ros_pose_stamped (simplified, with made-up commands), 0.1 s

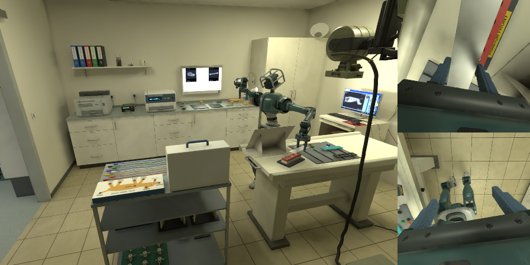R 319 -149 429, 0 0 -100, 0 -100 0, 110. L 324 688 133, -1 1 -100, 13 -99 -1, 51. Base. Camera 1842 1771 876, -42 -84 -34, -89 45 -1
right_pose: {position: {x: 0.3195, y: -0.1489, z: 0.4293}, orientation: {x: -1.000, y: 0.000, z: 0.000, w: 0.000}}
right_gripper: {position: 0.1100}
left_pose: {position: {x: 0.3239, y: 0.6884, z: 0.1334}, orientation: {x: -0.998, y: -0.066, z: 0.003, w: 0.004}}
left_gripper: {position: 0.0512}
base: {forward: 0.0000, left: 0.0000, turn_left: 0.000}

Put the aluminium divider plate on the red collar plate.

right_pose: {position: {x: 0.3193, y: -0.1489, z: 0.4293}, orientation: {x: -1.000, y: 0.000, z: 0.000, w: 0.000}}
left_pose: {position: {x: 0.3239, y: 0.6886, z: 0.1338}, orientation: {x: -0.998, y: -0.070, z: 0.004, w: 0.004}}
left_gripper: {position: 0.0414}
base: {forward: 0.0002, left: -0.0001, turn_left: 0.000}
